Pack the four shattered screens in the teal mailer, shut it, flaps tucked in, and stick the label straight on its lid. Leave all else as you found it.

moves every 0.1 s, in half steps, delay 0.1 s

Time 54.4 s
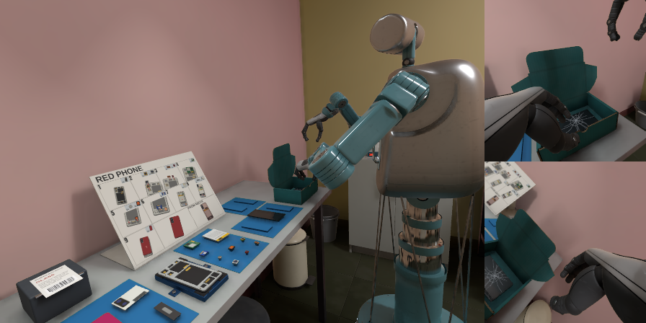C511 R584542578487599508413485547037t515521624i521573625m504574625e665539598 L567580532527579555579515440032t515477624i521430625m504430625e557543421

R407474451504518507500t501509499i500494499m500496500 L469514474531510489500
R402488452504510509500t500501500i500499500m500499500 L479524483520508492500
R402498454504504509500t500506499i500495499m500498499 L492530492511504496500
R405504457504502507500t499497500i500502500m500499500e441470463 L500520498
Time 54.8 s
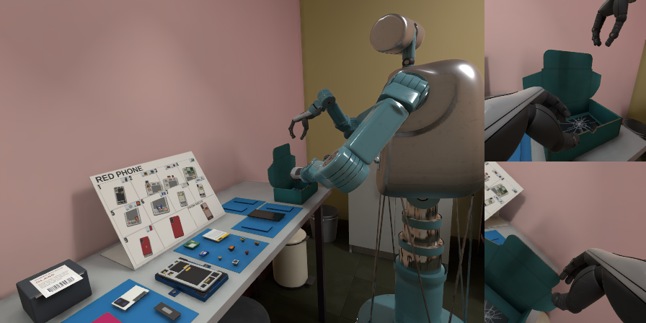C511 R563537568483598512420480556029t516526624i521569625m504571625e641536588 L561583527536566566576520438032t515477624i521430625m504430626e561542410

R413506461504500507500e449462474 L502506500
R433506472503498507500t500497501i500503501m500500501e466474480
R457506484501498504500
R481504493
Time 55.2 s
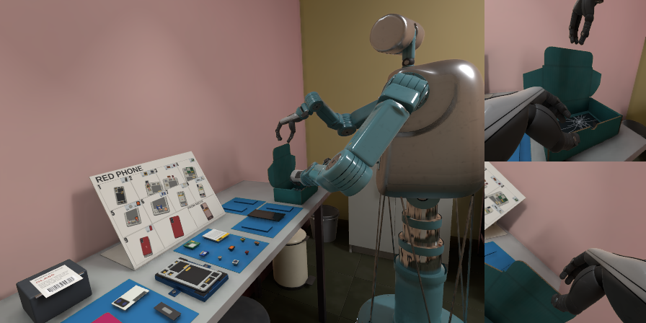C511 R546538561479597515421475556032t515523624i521571625m504570625e629529580 L561585527536565567576521439032t515477624i521430625m504430626e562544409

hold
R500502500
hold
R500502500t500504500i500496500m500497500 L500502502t500498500i500503500m500504500
R500508500t500506500i500494500m500494500 L501508504t500495500i500505500m500506500
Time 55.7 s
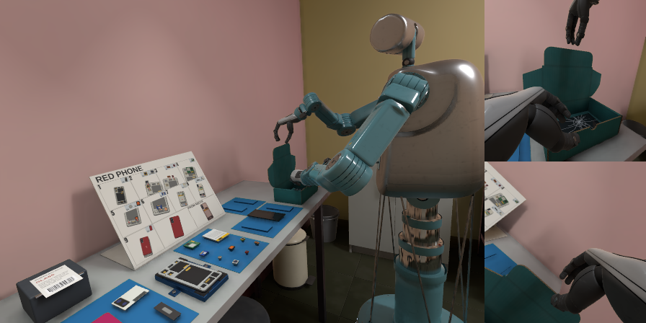C511 R545538561479597515421474555032t515524625i521570626m504570626e628529580 L561585527536565567576521439032t515477624i521430625m504430626e562544410

R500518500i500494500 L504516507
R498532501t500505500i500494500m500494500 L507530512t500496500i500505500m500506500
R498540501t500504500i500494500m500494500 L508538516t500496500i500505500m500506500
R498534501t500504500i500494500m500494500 L507532514t500496500i500505500m500506500
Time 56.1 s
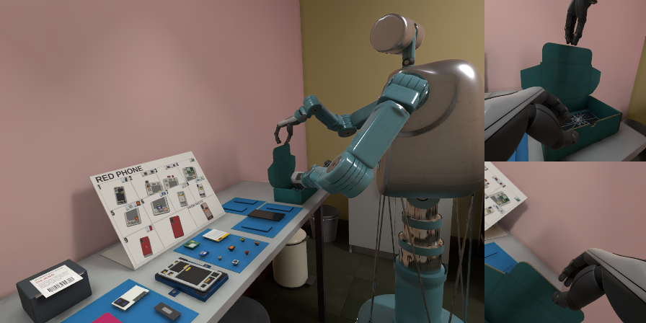C511 R545542561479597515421474555020t515529625i521564626m504564626e629531579 L562589529536565567576521439022t516472624i521435625m504436626e564547411

R498522501t500505500i500493500m500494500 L506522510t500496500i500505500m500506499
R500512500t500505500i500493500m500494500 L503510505t500496500i500505500m500506499
Rt500505500i500493500m500494500 Lt499496500i500505500m500506500
Rt500505500i500494500m500494500 Lt499496500i500505500
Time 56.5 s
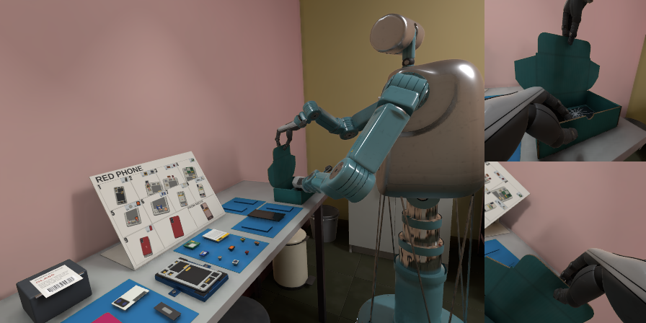C511 R545547561479597515421474555005t516535625i521556626m504556626e631534579 L563594531536565567576521439009t516467624i521442626m504444625e566550414

Rt500505500m500495499 Lt500495500i500506500m500504500
Rt500501499i500496498m500499499 Lt500495500
Rt501510496i499492497m500497498 Lt500495500i500500499
Rt502520492i499488495m500495497 Lt500499500i500503499
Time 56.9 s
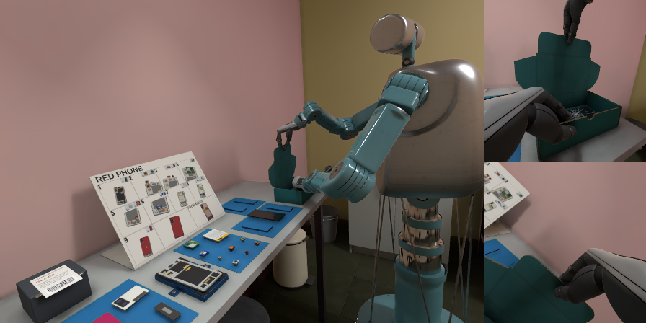C511 R545547561479597515421474555000t515536625i521552626m504552626e631534579 L563594531536565567576521439001t515463625i521446626m504448626e566550414

Rt503527488i498486493m500493496 Lt501491497i500509497m500503498
Rt503526489i499487494 Lt502483493i499515495m500506497
R500500500501500502500t502525490i497489495m501496498 Lt502477490i498518493m500508496
R503500497505500505500 Lt502478490i498517492
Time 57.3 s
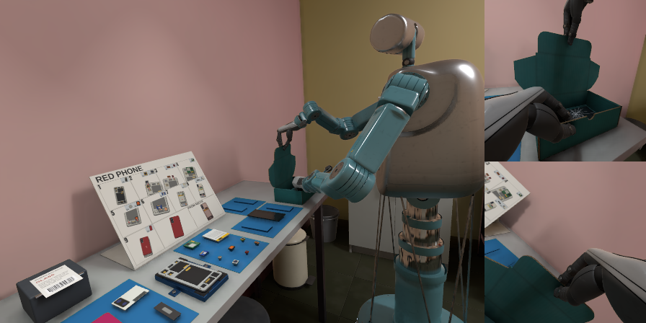C511 R545547561479597515421475555000t515536625i521548625m504549624e631534579 L563594531536565567576521439000t516461624i521447626m504449625e566550414

R510502494506500510500 Li500518492m501508496
R517502490510500517500t503524490i499486494m500494497 Lm501508496
R522504485515500522500
R527506482519500525500
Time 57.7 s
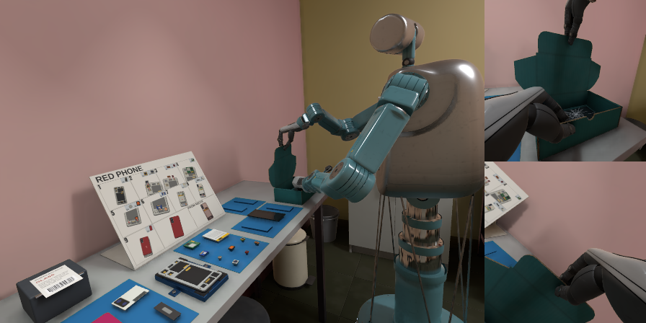C511 R547547560470593521424464554000t515538624i519551626m504551625e634537580 L563594531536565567576521439000t515461624i517448625m505450625e566550414

R526506484518500527500
R522508485516500526500t504523490i503484493m501493496e525518508
R519508488516500526500
R517510490519500525500 Lt501478491
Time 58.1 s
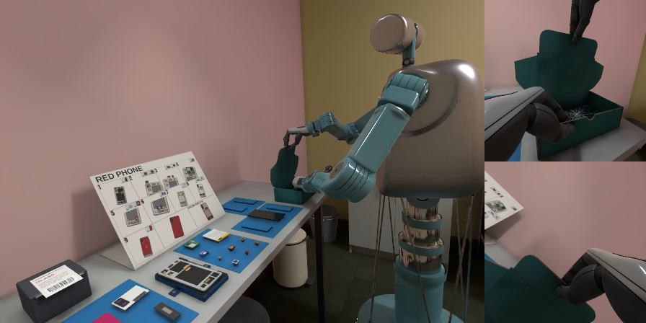C511 R551548556454582532433443547000t514538624i517551625m504551625e640542581 L564594531536565567576521439000t515461624i517448625m504450625e567550414

R515510489519500525500
R512512491518500527500
R510514492518500527500
R507516496518500527500
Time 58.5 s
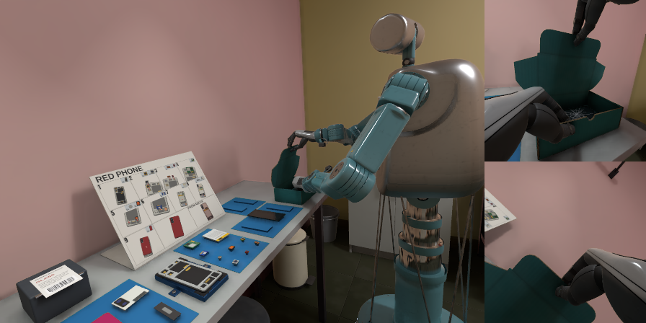C511 R554549555441569541443428540000t514539624i517551625m504552625e643545581 L564594531536565567576521439000t515461624i517448625m504450625e567550414

R505520497516500526500e511512498
R504530499517500525500
R502540500517500523500
R500548500512500517500t504521491i503482492m500491495
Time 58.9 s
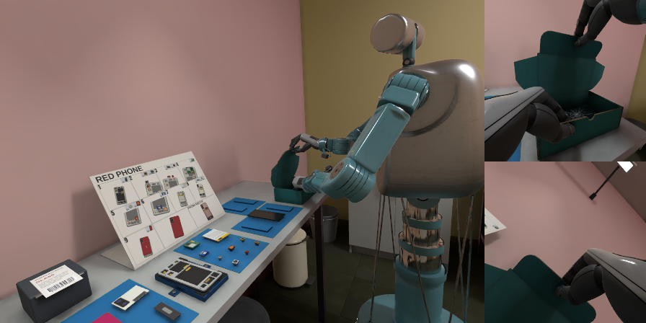C511 R555551554428548550461412528000t514540623i517552626m504552625e646549580 L564594531536565567576521439000t515461624i517448625m504450625e566550414

R500548500508500510500 Lt500478490
R498534500
Rt503522491i501484493m501493497
hold
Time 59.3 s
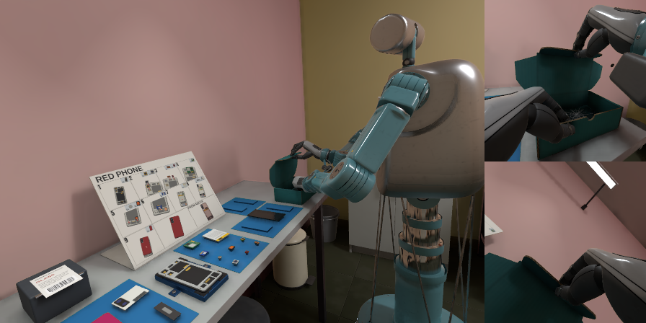C511 R556557553424539552468408523000t515538624i519551625m503551624e647551578 L564594531536565567576521439000t514461624i517448625m504450625e566550414

hold
Rt502523490i499486494
Lt500478491i503518492
L498502501
Ri501485493
R497510503
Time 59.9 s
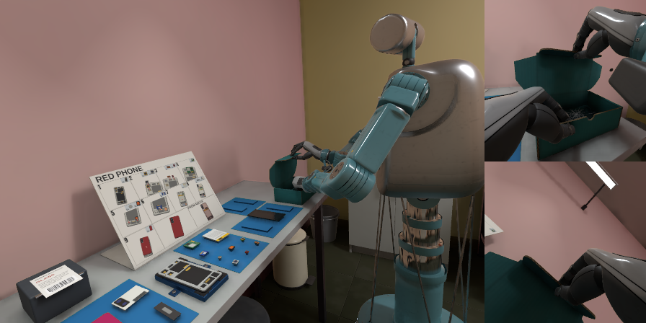C511 R556557553424539552468408522000t515538624i518551626m504552624e647551578 L563594531536565567576521439000t514461624i518448625m504450625e566550414

Li501517493
Ri498487495
hold
Rt500518493i497491496m500495497 Lt499478490i499515493
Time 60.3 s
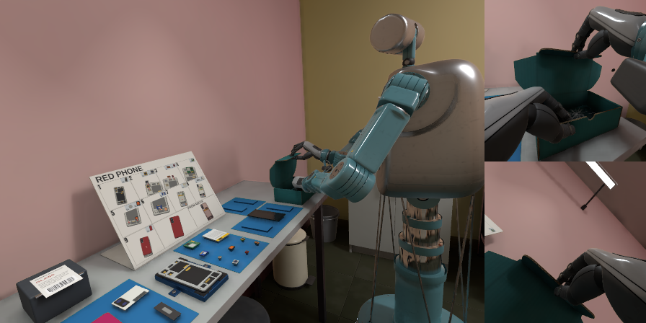C511 R556557553424539552468408523000t516538624i523551626m504551624e648551578 L563594531536565567576521439000t515461624i522448626m504450625e566550414

R498514500t500506498i499497498m500498499 Li498514494m500506497
R500518498t500499500i500500499m500501500
R502520499t500498500i501501500 Li495511495
R502522499t500498500i501501500m500501500 Li497513494
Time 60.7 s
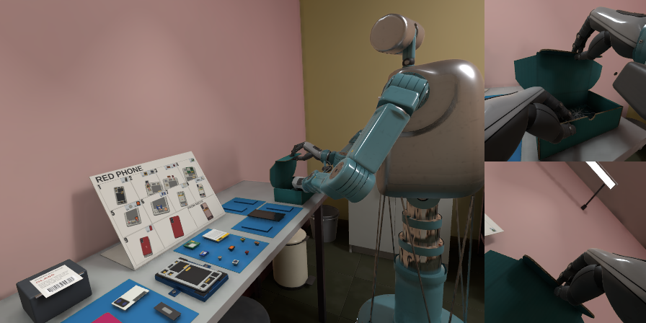C511 R556558553425539552468408523001t516537624i523552626m504553624e648552578 L563594531536565567576521439000t516461624i523448626m504451625e566550414

R503524497t500499500i501502500m500502500
R503524497497500495500t500496500i501507500m500505500 Li498515494
R503524497t499490499i500515500m500512500
R503524497497500495500t499483499i498522499m500517500
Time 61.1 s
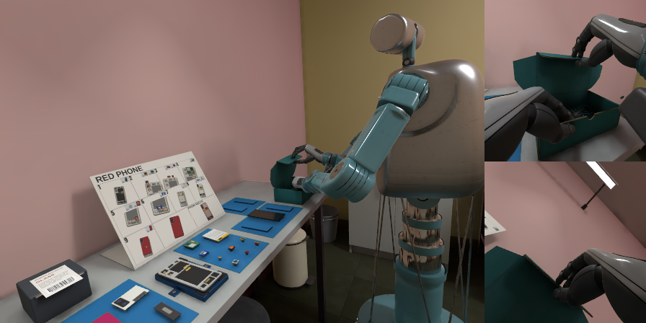C511 R558562552425541552467409523011t516533625i524558626m504559625e649553576 L563594531536565567576521439000t515461624i524447626m504450625e566550414

R500528498497500493500t499487500i497521497m501517499e499502496
R496534501496500491500t500493500i496516496m501514498e497500495
R490536506494500492500t500499500i497508497
R486536509496500493500i498502499
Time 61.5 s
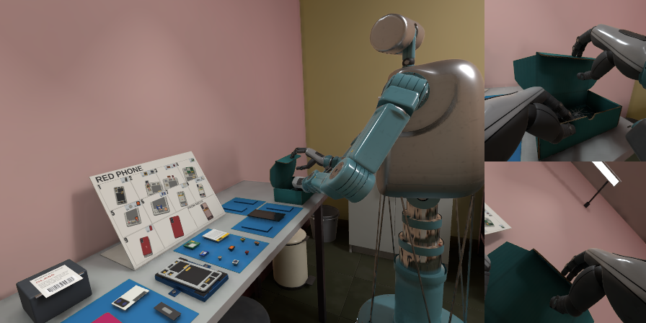C511 R558567552426544551464410525049t515519624i521583623m504583624e649554575 L563594531536565567576521439000t515461624i524447626m504450625e566550414

R483532510i499498500m500495500
R485526511i499495501
R490518508i501492502m500491500
Ri501492502m500489500
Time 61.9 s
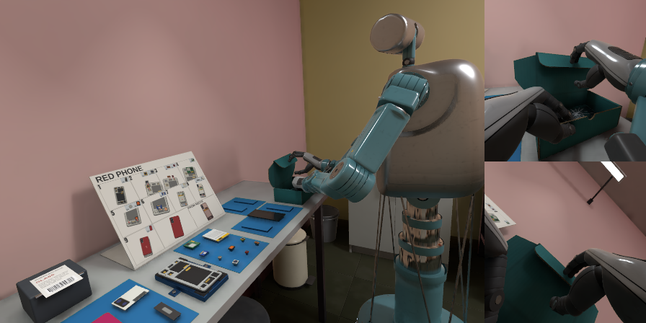C511 R555572553427545551462411526049t515519624i519582623m504586624e649554574 L563594531536565567576521439000t515461624i524447626m504450625e566550414

Ri501492502m500487500
Ri501493501m500489500
Ri502494501m500491501
Ri502495500
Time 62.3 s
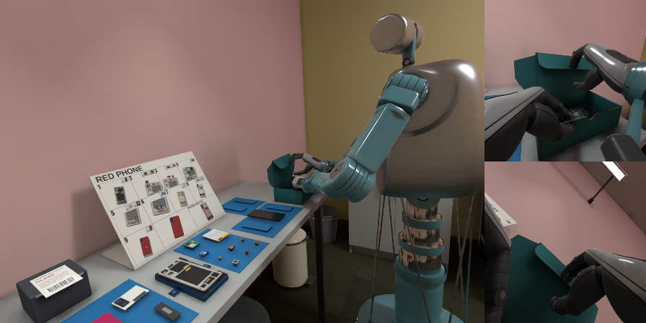C511 R555572553427546550462411526041t515519624i520576625m504574624e649554574 L563594531536565567576521439000t515461624i524447626m504450625e566550414

hold
Ri500501500m500498500 Lt500478491i496516493
Ri499503500
R500498502m500499500 Lt499486495i497510496m500504498
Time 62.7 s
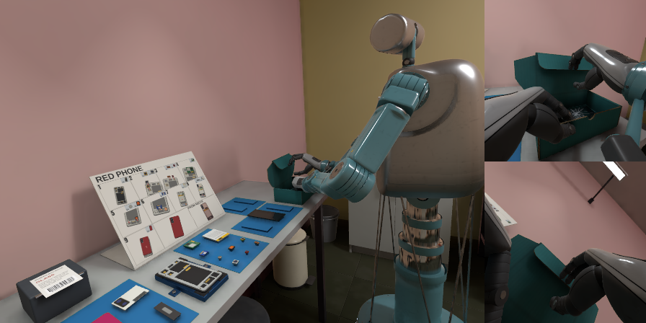C511 R555573553427546550462411526037t515519624i522571625m504571625e649554574 L563594531536565567576521439000t516461624i524447626m504450625e566550414

R507488497m501500500 Lt499497499i498502499m500501500
R514476493496500499500m500501500 Lt499500500i499499500m500499500
R523466491492498498500 Lt499501500i500498500m500498500
R532464493486494499500m500502500e518492527 Lt499501500i500498500m500497500
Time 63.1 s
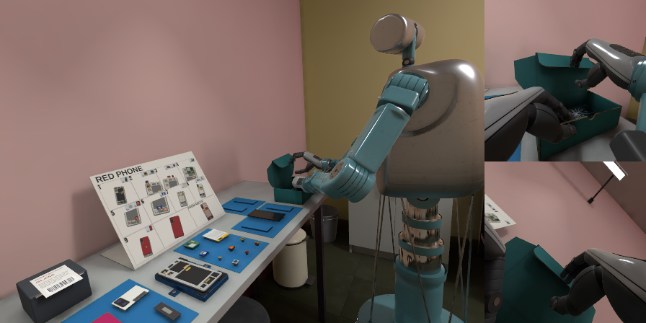C511 R557570552427547550462412527038t515519624i521574626m505572625e650554575 L563594531536565567576521439000t516463625i524447626m504450625e566550414

R541476499476490498500e532490538 Lt499502499i500497500m500497500
R547486503469486499500e543492543 Lt499507499i501490499m500490500
R549492503466484498500m500501500 Lt499514499i499484499m500487499
R546492507465484500500 Lt500517500i499483499m500484500
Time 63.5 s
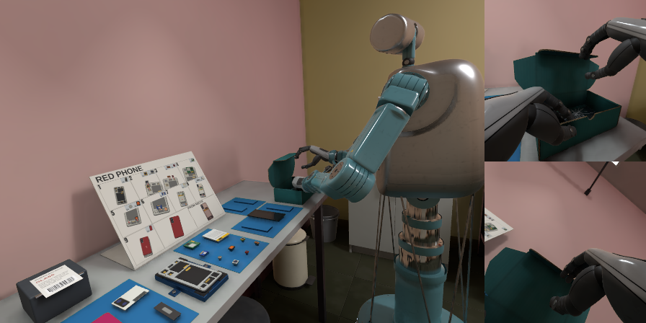C511 R565565551425555536458417538039t515519624i521574626m504574626e656553582 L563594531536565567576521439006t515465624i524443626m504446625e566550414

R541494518465486502500 Li498488500m500485501
R536496531463490501500 L500496498t500506501i498494500
R528500546462492503500e559468545 L497486493
R524502555462494505500e559462545 L490470483500498498500
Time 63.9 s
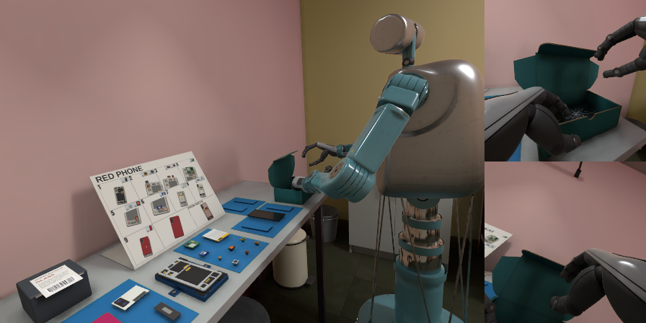C511 R574564554422561513454429554040t515519624i521574626m504574626e669550591 L563593531536565567576521439039t515481624i522426625m504427626e566550414

R523502559464496506500 L478450470501494496500
R523502559464496504500 L466440461504486493500e487458458
R523504559462496503500 L454446460508478485500e500468457
R523504559462496505500 L448454461508472481500
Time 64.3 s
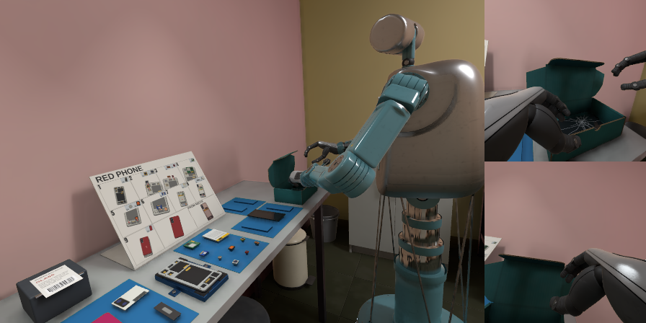C511 R580564566419558491454447571040t515519624i521574626m504574626e686539601 L558582525534562571581519445041t515481625i521426625m504426626e564542405

R523504559462496505500 L445458462508470481500
R523504559462496503500 L445460462508470481500
R524504557462496503500 L445460462510470482500
R513504559462498503500 L441460472510470482500
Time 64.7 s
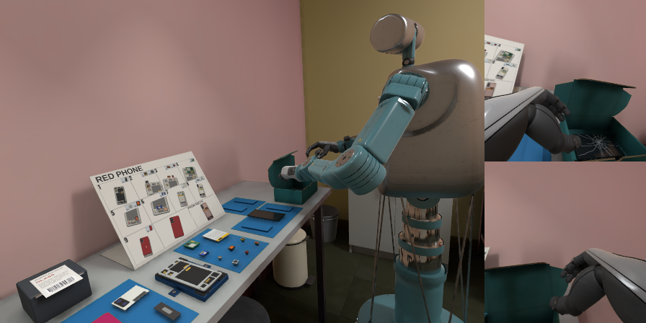C511 R584564576418551475453464581040t515519624i521574626m504574626e695532604 L547574518527555579592510462041t515481625i521426625m504426626e566540400

R490504559463498501500 L430464494510474484500
R462504559466498496500e493500503 L423470521509478488500
R433500550472500489500e463516501 L424482544508486492500
R422498535480500489500e444520501 L438490553507492497500
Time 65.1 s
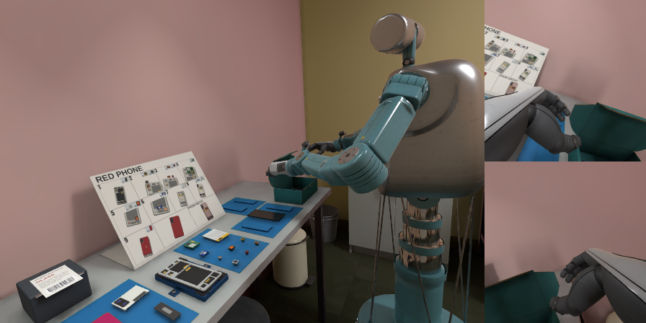C511 R583565588418542461452487587040t515519624i521574626m504574626e700528605 L532566517517546587598501481041t515481625i521426625m504426626e565539400

R437496522488500491500e448510502 L457494543504496501500
R462498512493500494500 L478498526502498500500
R485498505 L491498510
hold
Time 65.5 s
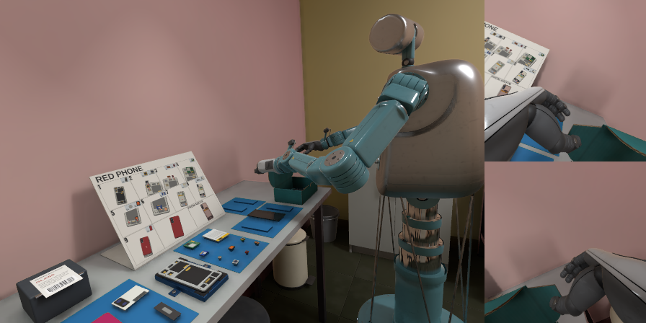C511 R570564594421542456451500587040t515519624i521574626m504574626e690531606 L522565526514543589599500484041t515481625i521426625m504426626e561542410

hold
R495504495t500501500i500498500m500498500 L503504507t500496499i500501500m501503499
R488510491t500505500i500494500m500494500 L507508514t500493499i500505500m501506499
R477516482500498500500 L511514525500498500500t500494500m500506500
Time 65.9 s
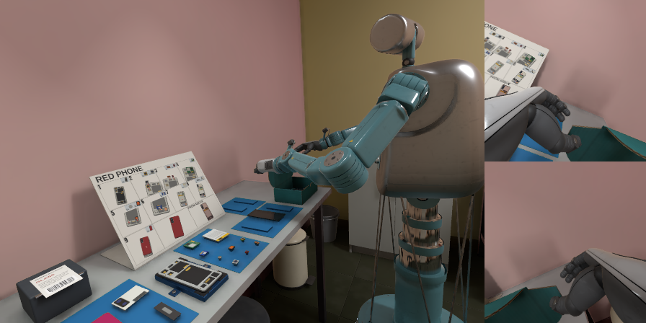C511 R569565594421542456451500587039t515520624i521574626m504574626e689531606 L522565527514543589599500484040t515481625i521426625m504426626e561542411

R471518477i500494500m500494500 L513518534i500505500e507526532
R474516481t500504500i500494500m500494500 L511518531500498500500t500497500i500505500m500504500e506522528
R482510488i500494500m500494500 L510512521t500496500i500505500m500505500e506514520
R493504494t500504500i500494500m500494500 L506506510t500496500i500505500m500505500e504508509
